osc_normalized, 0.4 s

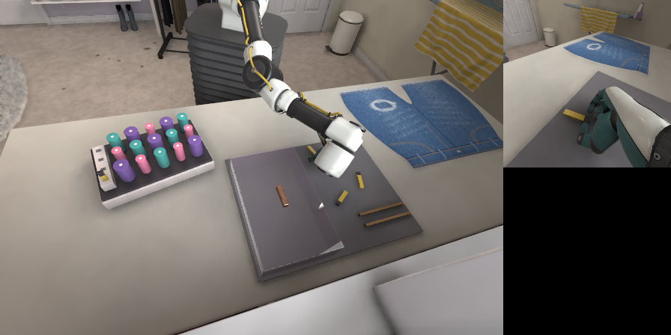R 409 -521 17, -33 34 -88, 72 70 0, 12, tips 18 28 106, 17 66 108, 7 44 74, -10 40 66, -22 39 60. Base. Camera 264 -1056 621, -8 57 -82, 97 24 8

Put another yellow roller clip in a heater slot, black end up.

[0.001, -0.004, -0.060, 0.004, 0.001, 0.004, 0.94, 0.000, 0.032, 0.000, 0.006, -0.056, 0.002, 0.000, 0.000, 0.000, 0.000, 0.000, 0.000, 0.000, 0.000, 0.000, 0.000, 0.000, 0.000]
